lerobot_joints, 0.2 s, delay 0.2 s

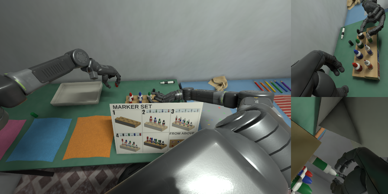R joints 14 65 -49 81 -5 64 -39, 411 -288 133, 84 55 -1, -55 84 -1, 30, tips 15 24 124, 24 69 125, 6 69 125, -10 40 66, -22 40 59. L joints 91 4 -103 58 121 -48 -39, 533 -105 223, 0 0 -100, -14 99 0, 30, tips 15 -24 124, 24 -70 126, 7 -69 126, -10 -40 66, -21 -39 59. Torso joints 393. Base. Head -30 52. Camera 57 -41 678, 53 -31 -79, -50 -87 0
{"right_j1.pos": 14.2, "right_j2.pos": 64.9, "right_j3.pos": -49.1, "right_j4.pos": 80.9, "right_j5.pos": -4.7, "right_j6.pos": 63.6, "right_j7.pos": -39.0, "right_grip.pos": 31, "right_thumb_x.pos": 15.0, "right_thumb_y.pos": 24.0, "right_thumb_z.pos": 124.4, "right_index_x.pos": 23.8, "right_index_y.pos": 69.1, "right_index_z.pos": 125.4, "right_middle_x.pos": 6.5, "right_middle_y.pos": 69.2, "right_middle_z.pos": 125.4, "right_ring_x.pos": -10.2, "right_ring_y.pos": 40.1, "right_ring_z.pos": 65.8, "right_little_x.pos": -21.6, "right_little_y.pos": 39.5, "right_little_z.pos": 59.2, "left_j1.pos": 90.8, "left_j2.pos": 4.4, "left_j3.pos": -103.4, "left_j4.pos": 58.5, "left_j5.pos": 120.7, "left_j6.pos": -48.0, "left_j7.pos": -39.2, "left_grip.pos": 32, "left_thumb_x.pos": 15.2, "left_thumb_y.pos": -24.0, "left_thumb_z.pos": 123.9, "left_index_x.pos": 23.8, "left_index_y.pos": -69.6, "left_index_z.pos": 125.9, "left_middle_x.pos": 6.6, "left_middle_y.pos": -69.2, "left_middle_z.pos": 125.7, "left_ring_x.pos": -9.6, "left_ring_y.pos": -39.8, "left_ring_z.pos": 65.9, "left_little_x.pos": -21.4, "left_little_y.pos": -38.7, "left_little_z.pos": 59.2, "t1.pos": 392.9, "forward.pos": 0.0, "left.pos": 0.0, "turn_left.pos": 0.0, "pan.pos": -30.0, "tilt.pos": 51.9}

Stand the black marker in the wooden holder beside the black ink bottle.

{"right_j1.pos": 13.2, "right_j2.pos": 73.3, "right_j3.pos": -46.0, "right_j4.pos": 89.7, "right_j5.pos": -0.5, "right_j6.pos": 61.0, "right_j7.pos": -36.0, "right_grip.pos": 32, "right_thumb_x.pos": 14.9, "right_thumb_y.pos": 23.7, "right_thumb_z.pos": 124.6, "right_index_x.pos": 23.8, "right_index_y.pos": 69.2, "right_index_z.pos": 125.4, "right_middle_x.pos": 6.5, "right_middle_y.pos": 69.3, "right_middle_z.pos": 125.4, "right_ring_x.pos": -10.2, "right_ring_y.pos": 39.9, "right_ring_z.pos": 66.0, "right_little_x.pos": -21.0, "right_little_y.pos": 39.7, "right_little_z.pos": 58.8, "left_j1.pos": 90.8, "left_j2.pos": 4.4, "left_j3.pos": -103.4, "left_j4.pos": 58.5, "left_j5.pos": 120.7, "left_j6.pos": -48.0, "left_j7.pos": -39.2, "left_grip.pos": 32, "left_thumb_x.pos": 15.1, "left_thumb_y.pos": -23.8, "left_thumb_z.pos": 123.9, "left_index_x.pos": 23.8, "left_index_y.pos": -69.6, "left_index_z.pos": 125.9, "left_middle_x.pos": 6.5, "left_middle_y.pos": -69.1, "left_middle_z.pos": 125.7, "left_ring_x.pos": -9.6, "left_ring_y.pos": -39.8, "left_ring_z.pos": 65.9, "left_little_x.pos": -21.2, "left_little_y.pos": -38.6, "left_little_z.pos": 59.1, "t1.pos": 393.0, "forward.pos": 0.1, "left.pos": 0.1, "turn_left.pos": 0.0, "pan.pos": -30.0, "tilt.pos": 51.9}
